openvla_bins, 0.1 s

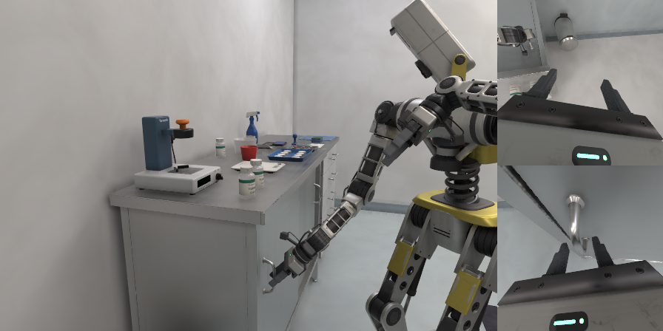R 85 389 1177, -69 68 24, 12 -22 97, 44. L 335 -22 821, -69 72 8, -33 -22 -92, 83. Camera 1257, -2 -98 -21

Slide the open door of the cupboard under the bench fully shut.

134 123 126 131 130 128 103 128 128 128 128 128 128 193
